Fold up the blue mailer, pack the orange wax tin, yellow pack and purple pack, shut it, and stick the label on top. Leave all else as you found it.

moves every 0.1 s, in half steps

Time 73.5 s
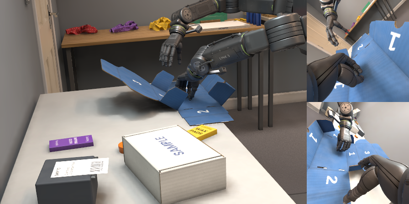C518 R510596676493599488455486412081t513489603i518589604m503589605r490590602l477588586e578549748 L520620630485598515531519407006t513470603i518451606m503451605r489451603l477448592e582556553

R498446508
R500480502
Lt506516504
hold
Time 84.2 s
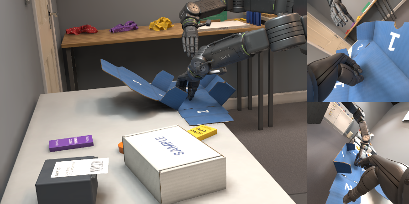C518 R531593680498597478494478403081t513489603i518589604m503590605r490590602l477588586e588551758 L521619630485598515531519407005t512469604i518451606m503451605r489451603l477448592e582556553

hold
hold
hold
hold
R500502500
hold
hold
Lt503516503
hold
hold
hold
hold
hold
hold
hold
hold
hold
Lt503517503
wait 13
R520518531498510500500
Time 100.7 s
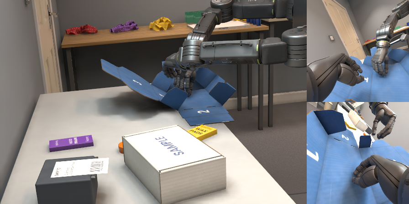C518 R521620641496600493451491413006t512531604i517549605m503549605r489550602l477551592e565555728 L512594610504583555557544430007t513471605i518451606m503451605r489451603l477448592e590565543

hold
Rt501496501
L498500498
hold
R500526500t501496502
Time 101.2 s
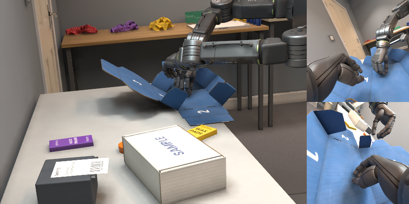C518 R520620641496600493451491413007t513530604i517549605m503549605r489550602l477551592e565555728 L512594610504583555557544430007t513471605i518451606m503451605r489451603l477448592e590565543

hold
Lt514515500i500496500m500497500r500491499l500488500
Lt515528499r501488501l501485500
Lt513535499i500497500m500497500r501483503l501484500
Rt501495501 Lt513530496r500483502l501484498
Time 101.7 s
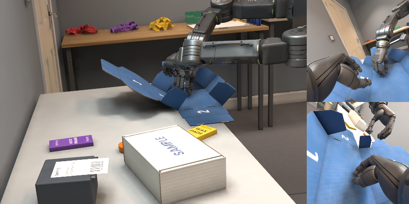C518 R520620641496600493451491413006t512530605i517549605m503549605r489550602l477551592e565555728 L512594610504583555557544430033t526494605i518448606m503448605r490439604l477435592e590565543

Lt513525493r499482501l498485497
Lt516522487r498482499l497486496
Lt517516486r498482497l496488495
Lt517509488r498482496l497490495
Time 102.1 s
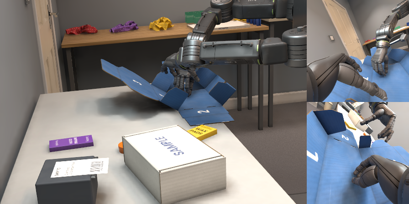C518 R520620641496600493451491413007t512530605i517549605m503549605r489550602l477551592e565555728 L512594610504583555557544430060t541520596i518448606m503448605r489420605l475419589e590565543

Lt515503491r499483494l497491495
Rt501495501 Lt513500493r499483493l497491494
Lt514498491r499484491l497493494
Lt515498489r499484490
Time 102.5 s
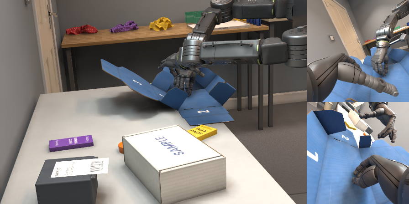C518 R520620641496600493451491413007t512530604i517549605m503549605r489550602l477551592e565555728 L512594610504583555557544430063t562523584i518448606m503448605r487396596l471407582e590565543

Lt514498489r498485488l499495496
Rt501495502 Lt511498492r499488489l499495496
L496508500t510497491r499492492l499495496
L480546503t512496487l498496495
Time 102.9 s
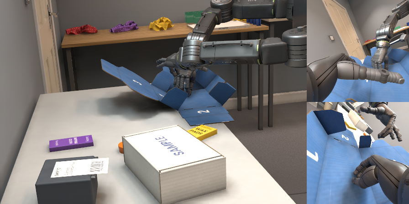C518 R520620641496600493451491413007t512530604i517549605m503549605r489550602l477551592e565555728 L512594610504583555557544430057t578517574i518448606m503448605r485380583l470402578e590565543

L466586508t512497484l498496495e480564547
Rt502494502 L468598508t511495484e479572551
L480584505t510495484l499496495
L496560502500502500500t508494486l499496495
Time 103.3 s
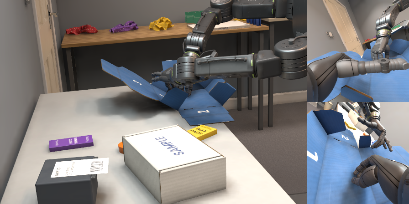C518 R520620641496600493451491413007t513530605i517549605m503549605r489550602l477551592e565555728 L507607611504583555556544430052t592512555i518448606m503448605r485378582l469400576e587574550

Rt501494502 L506544500500504500500t506495487l499496495
L516530501500510500500t505495484l498496495
L522520501500516500500t505494485l498496495
L528512501500520500500t504495489
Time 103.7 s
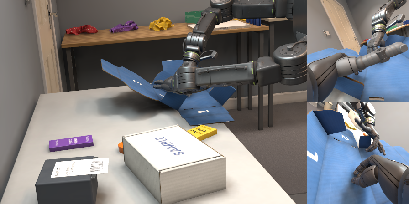C518 R520620641496600493451491413007t513530605i517549605m503549605r489550602l477551592e565555727 L509613611507583555553544427044t600504538i518448606m503448605r485378582l468397572e587578551

L532508504500522500500t503495490
Rt501494501 L534508504500520500500t501498492l500500499
L534506504500520500500l500501501
L534508502500520500500l501501501
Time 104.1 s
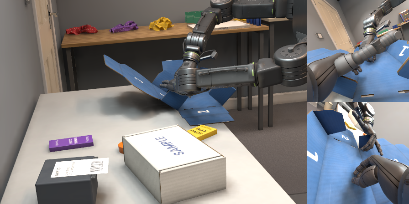C518 R520620641496600493451491413007t513530605i517549605m503549605r489550602l477551592e565555727 L514614611512583554545544422037t603498529i518448606m503448605r485378582l467396570e588579551

L534510504500520498500
L534514506500516498500
L534516508
Rt501493502 L536518508500508496500
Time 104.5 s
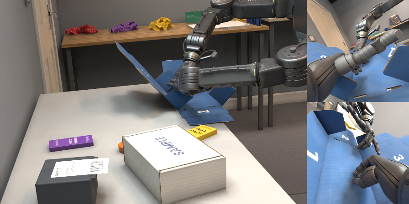C518 R521620641495600492451491413007t512530604i517549605m503549605r489550602l477551592e565555727 L521614612516584551536543417039t602499526i518448606m503448605r485378582l468396571e589579550

L536520508e517506481
L534524510e517508483
Rt502493502 L532528508e517510483
L532530508
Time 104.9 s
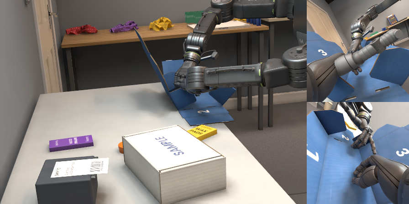C518 R521620641495600492451491413006t512530604i517549605m503549605r489550602l477551592e565555727 L527615613516585550534543416039t602499526i518448606m503448605r485378582l468396571e592579545

L530532508
Rt503492502 L524534505
L516532503
L508528502
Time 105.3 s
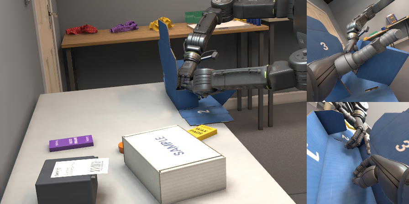C518 R521620641495600492451491413006t512531604i517549605m503549605r489550602l477551592e565556727 L531618614515585550533543416039t602499526i518448606m503448605r485378582l468396571e595580542

Rt503491502
Rt504491503
hold
hold
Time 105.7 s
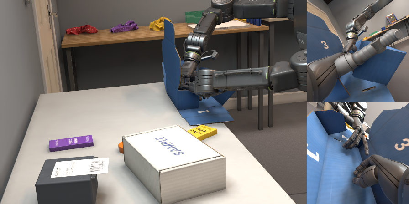C518 R521620641495600492451491413006t512531604i517549605m503549605r489550602l477551592e565555727 L532618615515585550534543416039t602499526i518448606m503448605r485378582l468396571e596581542

R504480502t505483502i500506500m500507500r500507500l500507500
R512432505502500498500t505475501i500512500m500512500r500512500l501509500
R528388503504500496500t505467499i500517500m500517500r500516500l500514500
R548366498506500496500t499482498i500518500m500518500r500517500l499518500e517422521
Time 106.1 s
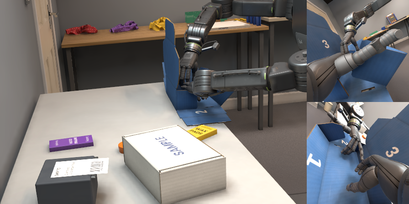C518 R522612641496600493451492413038t517509606i518560605m503560605r489560602l477560592e566551730 L531619614515586550534543416039t602499526i518448606m503448605r485378582l468396571e596580542

R581396486t497489498i500519500m500518500r501514501l500519498e515430513
R606432473502502500500t497492499i500518500m500518500r501516500l500517496
R626470460496504502500t498489499i500515500m500519500r500520499l501511495
R636490455492504504500r500516499
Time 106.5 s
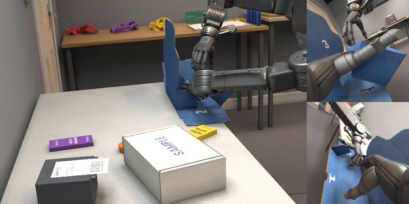C518 R537598638496600495450494414075t514495604i518583606m503582605r490580603l477581589e568542732 L531619614516585550533543416039t602499526i518448606m503448605r485378582l468396571e596580542

R634508457484504509500i500507499l500507497
R628524461473504515500
R618538466461504522500l499505497
R610550472449502527500
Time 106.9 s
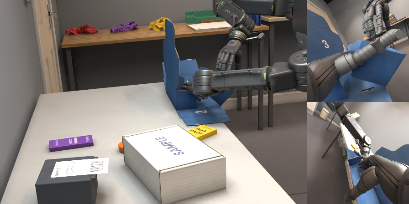C518 R559600631488598483449479417081t513490603i518588605m503590605r490590602l477587586e567549732 L531619614516585550533543416039t602499526i518448606m503448605r485378582l468396571e596580542

R591558479446500529500
R575566486448500529500e541672524
R548576494457500524500e557650527
R528586499465498520500e565626529
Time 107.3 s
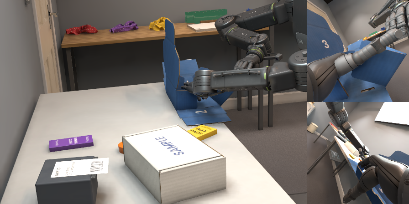C518 R572611627471584454455446429081t513490603i518588605m503590605r490590602l476588585e572576736 L531619614516585550533543416039t602499526i518448606m503448605r485378582l468396571e596580542

R506586500475498515500e559594525
R492576500485498511500
R476554495
R464534492
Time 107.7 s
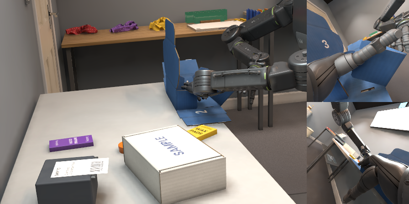C518 R571623627467578446459437434081t513490603i518588605m503590605r490590602l476588585e580589739 L531619614516585550533543416039t602499526i518448606m503448605r485378582l468396571e596580542

R460506492506500496500
R464482494512500493500
R468462496521500487500
R472454499525500485500l500502499
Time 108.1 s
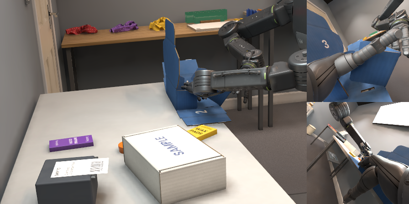C518 R565620626471583452457444429081t513490603i518588605m503590605r490590602l477587586e576584737 L531619614516585550533543416039t602499526i518448606m503448605r485378582l468396571e596580542

R470452498529500483500l500502499e445392475
R466456496529500481500l500501499
R460460494527500483500l499500500
R458468494523500485500l499500500
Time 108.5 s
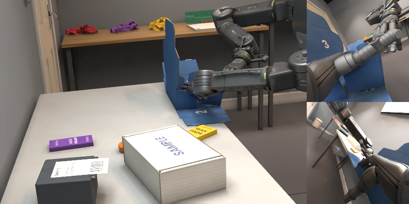C518 R560614626479592466452460422081t513490603i518588605m503590605r490590602l477587586e568567732 L531619614516585550533543416039t602499526i518448606m503448605r485378582l468396571e596580542

R468478496516500491500l499502499
R482488497l499502499
R492496500l499501499
Rl498501499
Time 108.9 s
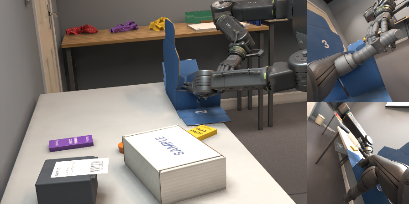C518 R557611626482594471451466420081t513490603i518588605m503590605r490589602l476588585e566559730 L531619614516585550533543416039t602499526i518448606m503448605r485378582l468396571e596580542

Rl500500501
Rr499501500
Rl500500501
Rr498501500l500499501
R500502500
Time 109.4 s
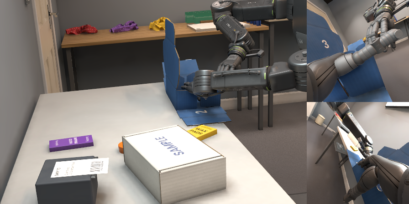C518 R557611626482594471451466420081t513490603i518588605m503590605r490590602l476588586e566559730 L531619614516585550533543416039t602499526i518448606m503448605r485378582l468396571e596580542

hold
R500502502
Rr498501499
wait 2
Rt500502501i500497501m500497500r499498500l500498501 L500516500504502496500
Rt500508501i500495501m500491500r500494500l501494503 L498518500504502502500
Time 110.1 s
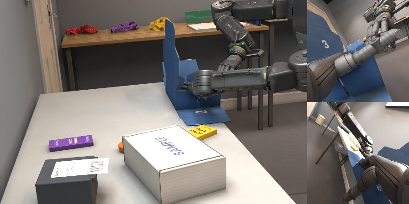C518 R557611626482594471451466420081t513490604i518586605m503588605r490589602l476588586e566559730 L531619614515586549532543416039t602499526i518448606m503448605r485378582l468396571e596580542

Rt500510501m500489500l501492504 L498520500504502508500
Rt500505501m500495500r500495500 L498518500503502510500
Ri500501499m500496500r500495500l499494503 L498518500501502510500
Ri500503498l499498501 L498518500501502510500
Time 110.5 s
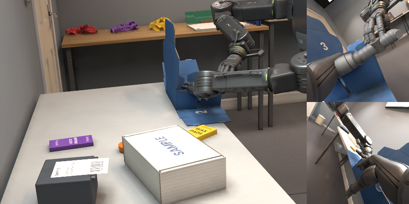C518 R557611626481594471452465420070t513498605i517580607m503581605r490582602l478584588e566559730 L531620614508587549528545415039t602499526i518448606m503448605r485378582l468396571e597581542

Ri500503498 L498518500501502512500
Rt499501499i500503498 L498518500501502512500
Rt499502499i500508498l498499501 L498520500501502512500
Rt500502500i500506498m500499500l499497502 L496520500501500514500
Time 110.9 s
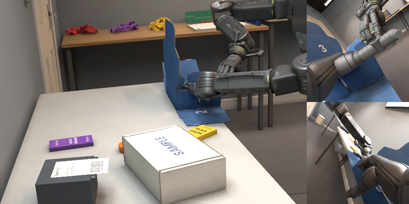C518 R557611626481594471451465420069t512499605i517582606m503579605r490580602l478586587e566559730 L530621614500588547522546414039t602499526i518448606m503448605r485378582l468396571e598583541

Rt501516501i500497500m500495500l499495503 L496520500501500514500
Rt502533498i500483502m500491500 L496522500501500514500
Rt503542492i500477501m500489499 Lm500501501
R500504500t499489499i500501499m500504500l498496502 Lm500503501
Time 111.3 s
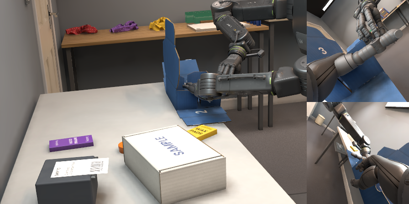C518 R557611626481594471452465420032t514526604i517569608m503571605r490580602l478584588e566559730 L529622614493588548518548414040t602499526i518448606m503446605r485378582l468396571e599584541

R510500501l498495502 L500518502500498500500m500504501
R518494507 Lm500506501
R516476531l498494503 Lm499507501
R507456556l498498501 Lm499508500
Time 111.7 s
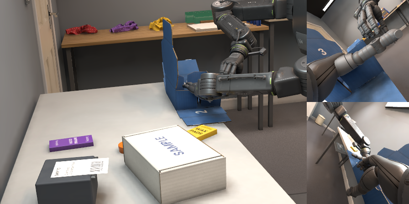C518 R559610627482594471451466420064t512502605i517578606m503578605r490580602l477577591e567559731 L529622613492588548517548414040t602499526i518448606m504447606r485378582l468396571e599584541

R496438578l499502499e550440585 Lm499509499
R492436584l500503499e560434587 Lm500509498e498502504
R491452562e549452567 Lm500509497
R494472534l500503499e528470535 Lm500508496
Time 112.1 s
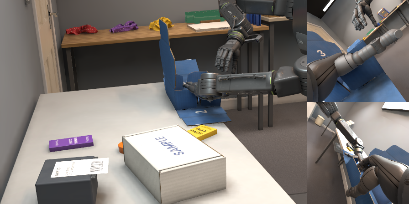C518 R558600640482594471451466420065t512501605i517579606m503578605r490580602l476579590e575550744 L529621614492587548517549414039t602499526i518448606m503449606r485378582l468396571e599584541

Re510490509
Lm501506496
R500500498500500500500 Lm502504498
Lm502502500
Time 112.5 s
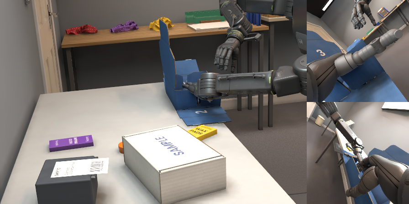C518 R558599641482594471451466420065t512501605i517579606m503578605r490580602l476580590e576548746 L529622614492588547518548414038t602499526i518448606m504449604r485378582l468396571e599583541

Lm502502501
R507514480498500502500t500493500i500506500m500507500r500506500l500505498 Lm501501503
R521540449494502504500t500489498i501511498m500511500r500508500l500507496 Li500501499m500502503
R528562423492504506500 Lm498502503
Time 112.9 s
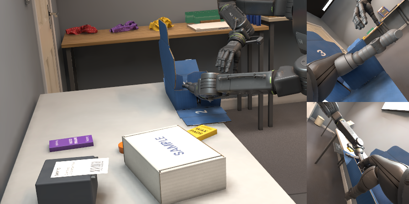C518 R559601638481594470451465420077t512495605i517585606m503584605r490584602l477583589e574551743 L528622613491588547518548414039t602499526i518448605m505448605r485378582l468396571e599583540

R528572415490504505500m500506500r500506500l500505497e450596419 Lm497501502
R514562431i500503499e464574430 Lm496501502
R496546456 Li500499501m496501501
R481526477500500500500 Lm498501501
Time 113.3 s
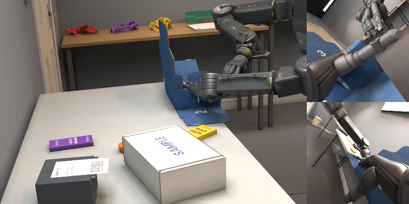C518 R561612626478592467451460423081t512490603i518588604m503590605r490590602l477585587e567564732 L529621613492587548517549414039t602499526i518448605m501447606r485378582l468396571e599583540

R474510491504500496500 Lm500501500
R470498496506500496500 Lm503501499
R470492496508500494500 Lm504501499
R476492497l499502499 Lm504502499
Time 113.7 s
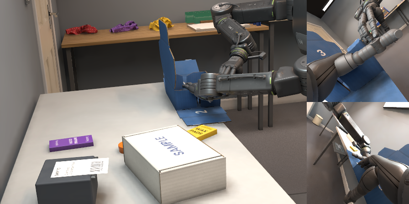C518 R558612625480593469450463421081t512490603i518589604m503590605r490590602l478584588e566562730 L529622613491588548518548414040t602499526i518447606m503447605r485378582l468396571e599584540

hold
R494496500502500498500 Li500501499m502504500
Rl497505498 L502518504m500505501
Rl496506497 Li501502499m498506501
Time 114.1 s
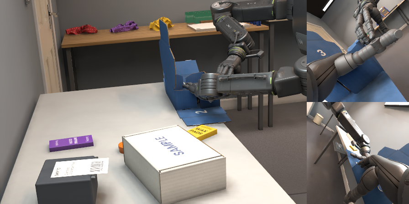C518 R556612625482594471450466421081t512490603i518589604m503590605r490590602l479584588e566560729 L529622614491587548518548414039t602499526i518448605m506447605r485378582l468396571e599584540

Rl496507496 Lm497507501
Rl495508496 Li500500501m497507501
Lm497507501
Rl498502499 Lm498506501
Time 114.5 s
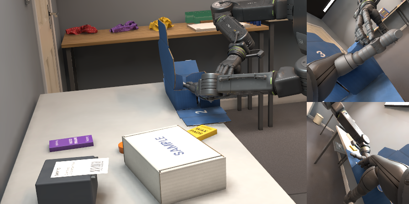C518 R556611625482594471450466421081t512490603i518589604m503590605r490590602l474591584e566560729 L529621614491587548517549415038t602499526i518448606m502449606r485378582l468396571e599584540

Rr499500500l501498501 Lm499504500
Rl502497502 Lm501503500
Lm503502499
Lm503501499
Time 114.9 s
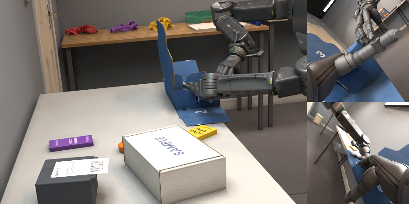C518 R556611625482594471450466421081t512490603i518589604m503590605r490590602l476589585e566560729 L529622614491587548517549415039t602499526i518448606m503448605r485378582l468396571e599584540

Rt500510502i500495501m500495500r499495500l501496502 L500518502498500494500m503501498
Ri500490501m500489500r499490500l501492504 L504514502501500486500m503502499
Rt501514502i500496501m500498500r500495500l501495503 L508510502501500480500i500500499
Rt501527500i500490502m500495500r500497500l500495503 L508506502503500476500m500502501
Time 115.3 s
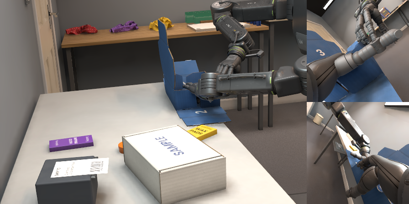C518 R556611625481594471450465421070t512499605i518581606m503582605r489582602l477586587e566560729 L529622614494588548519548414039t602499526i518448606m506448604r485378582l468396571e599583540

Rt502541493i499482501m500491500r500498500l500494503 L508504502503500478500m497502502
Rt503542489i499477500m500487499r500496500
Rt499481500i500504498m500498500l499495502 L502508502502502492500m496501502
Ri501513498l498495502 L500514502502502502500m496500502
